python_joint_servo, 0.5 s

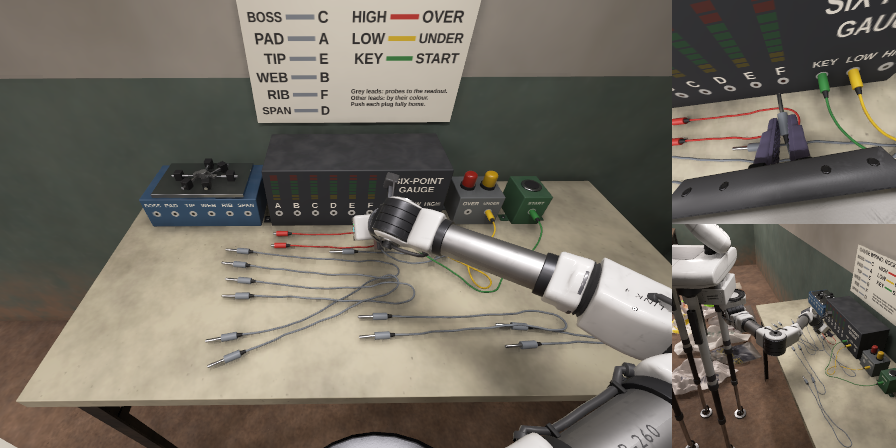R joints 54 94 -96 126 -127 56 60, 760 121 867, 62 29 -73, 44 -90 2, 12. Torso joints 575. Base. Head 20 44. Camera 248 27 1371, 68 24 -69, 34 -94 0
arm.servo_j([0.947, 1.643, -1.680, 2.207, -2.221, 0.983, 1.039])
arm.gripper.move(0.012)
torso.move(0.575)
base.move(0.000, 0.000, 0.000)
head.move(0.342, 0.761)

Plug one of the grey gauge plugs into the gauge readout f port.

arm.servo_j([0.895, 1.609, -1.699, 2.169, -2.294, 1.051, 1.138])
arm.gripper.move(0.000)
